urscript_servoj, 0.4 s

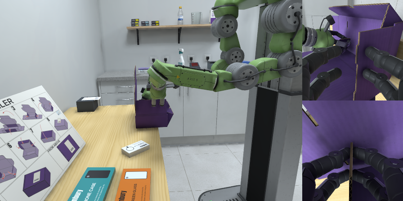R joints 10 -20 52 74 24 -104 -37, 520 -310 24, 31 -20 -93, 52 85 -1, 0, tips 18 -7 145, 18 5 145, -18 3 144, -18 -8 145. L joints -7 -9 73 37 96 -121 -39, 494 -61 162, -12 -80 -59, 8 58 -81, 32, tips 18 25 147, 18 -23 147, -18 -24 147, -18 24 146. Torso joints 722. Base. Camera 707 860 404, -19 -95 -26, -98 21 -4
servoj([0.1742, -0.3414, 0.9006, 1.2918, 0.4232, -1.8077, -0.6480]) # right
rq_move(255) # right
set_thumb([0.018, -0.007, 0.145]) # right
set_index([0.018, 0.005, 0.145]) # right
set_middle([-0.018, 0.003, 0.144]) # right
set_ring([-0.018, -0.008, 0.145]) # right
servoj([-0.1308, -0.1492, 1.2742, 0.6517, 1.6803, -2.1117, -0.6835]) # left
rq_move(190) # left
set_thumb([0.018, 0.025, 0.147]) # left
set_index([0.018, -0.023, 0.147]) # left
set_middle([-0.018, -0.024, 0.147]) # left
set_ring([-0.018, 0.024, 0.146]) # left
set_torso([0.722])
set_base([0.000, 0.000, 0.0000])

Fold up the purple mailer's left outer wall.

servoj([0.1779, -0.3296, 0.8808, 1.2652, 0.4267, -1.7996, -0.6555]) # right
set_thumb([0.019, 0.024, 0.124]) # right
set_index([0.018, -0.037, 0.110]) # right
set_middle([-0.018, -0.038, 0.109]) # right
set_ring([-0.018, 0.036, 0.111]) # right
servoj([-0.2145, -0.1266, 1.1704, 0.6651, 1.6881, -1.9250, -0.7902]) # left
rq_move(235) # left
set_thumb([0.018, 0.012, 0.143]) # left
set_index([0.018, -0.005, 0.141]) # left
set_middle([-0.018, -0.007, 0.141]) # left
set_ring([-0.018, 0.007, 0.141]) # left
set_base([0.000, 0.000, -0.0001])
